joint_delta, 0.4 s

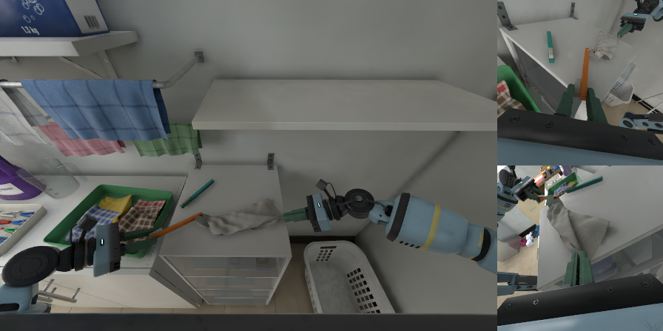R joints 71 57 -80 104 -52 36 -62, 435 -127 902, 7 88 -47, 95 -20 -22, 2. L joints -4 33 20 125 89 -68 125, 362 283 920, 48 -75 -46, -84 -54 0, 22. Torso joints 473. Base. Head 0 43. Camera 151 0 1398, 73 0 -68, 0 -100 0

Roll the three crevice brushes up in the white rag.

R499502502499502503497503 L510466472536382557606478 B500500500 E499500
